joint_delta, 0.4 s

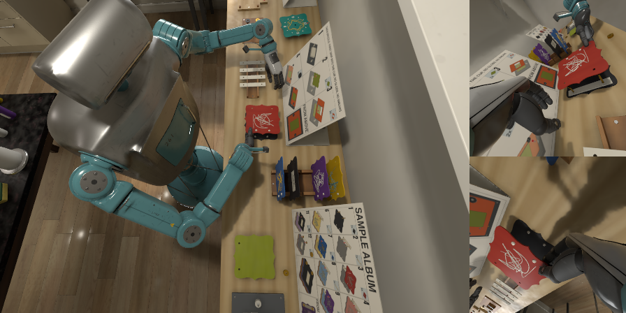R joints 56 14 -78 96 -109 55 -32, 358 157 890, -21 97 -16, 5 -15 -99, 0, tips 16 40 124, 22 51 125, 4 51 125. L joints -7 42 30 110 82 -79 -45, 390 405 913, 13 -12 -98, -73 66 -18, 33, tips 15 -23 124, 21 -71 125, 4 -71 125. Torso joints 315. Base. Camera 472 -216 1718, -16 28 -95, 94 32 -6

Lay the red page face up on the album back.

R490501489495477482485500t505533482i497476487m501490495 L500500500500500500500501t500500500i500500500m500500499 B500500500
